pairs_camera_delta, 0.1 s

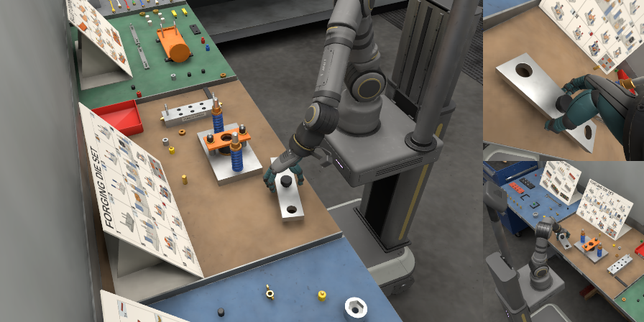R 117 62 1078, 18 70 69, -98 19 7, 60, tips 12 3 104, 20 76 105, 6 76 105. Base. Camera 825, -5 -73 -69

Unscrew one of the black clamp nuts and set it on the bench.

position x=-2 y=-21 z=-20 rotation rx=+0.1 ry=+0.0 rz=-0.1 grip=-1 thumb thumb_x=+0 thumb_y=+0 thumb_z=+0 index index_x=+0 index_y=+0 index_z=+1 middle middle_x=+0 middle_y=+1 middle_z=+0 | base forward=+0 left=+0 turn_left=+0.0
